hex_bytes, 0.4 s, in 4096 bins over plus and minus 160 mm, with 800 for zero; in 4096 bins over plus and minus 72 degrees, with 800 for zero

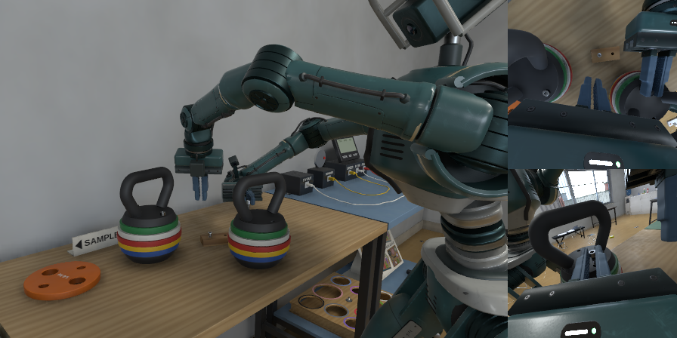R -8 268 920, 19 -2 -98, -98 0 -19, 12. L -127 253 908, 0 95 30, 100 0 0, 7. Base. Camera 412, 1 20 98, 100 -3 0

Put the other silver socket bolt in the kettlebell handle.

7CC8017FF800800800FFE800800800800800800ECA800800800
